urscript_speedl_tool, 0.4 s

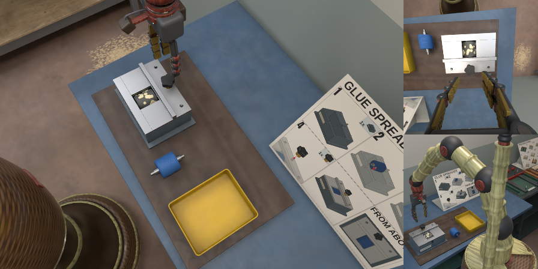R -62 632 462, 0 100 0, -53 0 85, 60. Camera 832, 3 92 38, 100 -4 0

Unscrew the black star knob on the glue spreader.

speedl(in_tool([0.002, -0.001, 0.011, 0.00, 0.00, 0.00]), a=5)
rq_move(139)
